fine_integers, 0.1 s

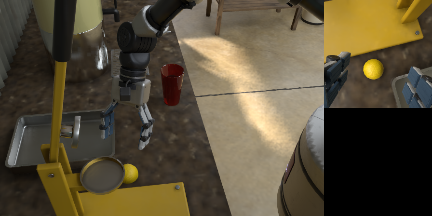R 538 225 153, -13 40 -91, 95 30 0, 92. Camera 114 618 787, 45 -58 -68, -79 -61 0
53783,22453,15340,-16315,-22318,-3591,9171

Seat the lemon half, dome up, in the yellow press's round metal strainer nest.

54327,22242,13040,-14227,-23522,-3126,9170
